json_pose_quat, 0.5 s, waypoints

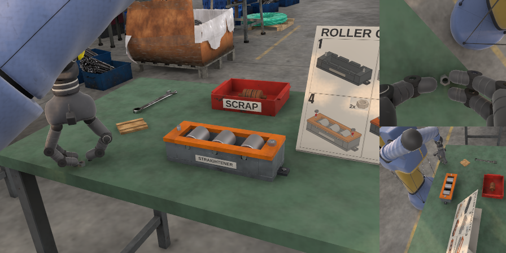R 436 63 863, 0 0 -100, -85 53 0, 17, tips 0 -20 158, 15 19 160, -15 19 161. Base. Camera 63 -713 1306, 63 65 -42, 69 -72 -8
{"arm": {"position": [0.436, 0.063, 0.863], "rotation": [0.002, 0.486, -0.874, 0.000], "gripper": 0.017, "thumb": [0.000, -0.020, 0.158], "index": [0.015, 0.019, 0.160], "middle": [-0.015, 0.019, 0.161]}, "base": [0.000, 0.000, 0.000]}

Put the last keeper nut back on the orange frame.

{"arm": {"position": [0.436, 0.063, 0.853], "rotation": [0.001, 0.486, -0.874, 0.000], "gripper": 0.018, "index": [0.015, 0.020, 0.160], "middle": [-0.015, 0.020, 0.160]}}
